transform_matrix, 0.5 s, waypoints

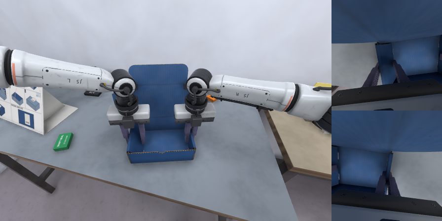R 494 -96 833, 1 -1 -100, 6 -100 1, 9. L 483 116 836, 0 0 -100, 6 -100 0, 45. Base. Head 0 42. Camera 153 0 1291, 74 0 -67, 0 -100 0
right matrix: 0.998 0.059 0.011 0.494 0.059 -0.998 -0.006 -0.096 0.011 0.006 -1.000 0.833; gripper: 0.009
left matrix: 0.998 0.065 0.000 0.483 0.065 -0.998 -0.002 0.116 0.000 0.002 -1.000 0.836; gripper: 0.045
base: 0.000 0.000 0.000
head: -0.002 0.733

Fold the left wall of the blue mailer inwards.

right matrix: 0.998 0.061 0.010 0.494 0.061 -0.998 -0.007 -0.095 0.010 0.007 -1.000 0.830; gripper: 0.000
left matrix: 0.998 0.064 0.001 0.482 0.064 -0.998 0.006 0.125 0.001 -0.006 -1.000 0.837; gripper: 0.004
